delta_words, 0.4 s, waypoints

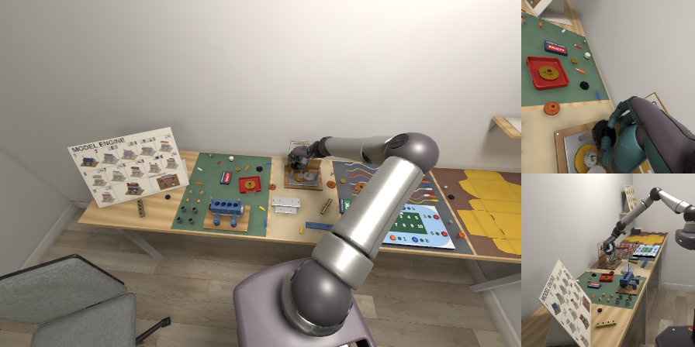R 173 760 664, -2 100 2, -65 -3 76, 7, tips 18 31 106, 18 61 108, 7 45 63, -10 42 56, -22 41 51. Base. Camera 879, 0 78 63, 100 0 0

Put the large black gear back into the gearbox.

R right 31 down 8 near 6 tipaway 0 close 7t500507496i502491495m500500500r500500500l501499501 B500500500
